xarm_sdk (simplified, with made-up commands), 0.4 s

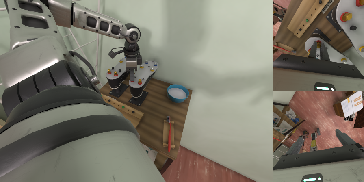R 379 -270 263, 0 0 -100, 0 -100 0, 110. L 312 473 178, 0 0 -100, 52 86 0, 12. Base. Head 58 44. Camera 84 70 527, 38 61 -70, 85 -53 0
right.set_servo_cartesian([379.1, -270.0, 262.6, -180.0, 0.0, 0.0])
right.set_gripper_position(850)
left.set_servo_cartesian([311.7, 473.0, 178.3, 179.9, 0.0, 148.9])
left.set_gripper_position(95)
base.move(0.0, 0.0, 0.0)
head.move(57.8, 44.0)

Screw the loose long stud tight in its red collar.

right.set_servo_cartesian([378.9, -270.2, 262.6, -180.0, 0.0, 0.0])
left.set_servo_cartesian([311.7, 472.8, 179.3, 180.0, 0.0, 99.3])
left.set_gripper_position(3)
base.move(-0.2, 0.1, 0.0)
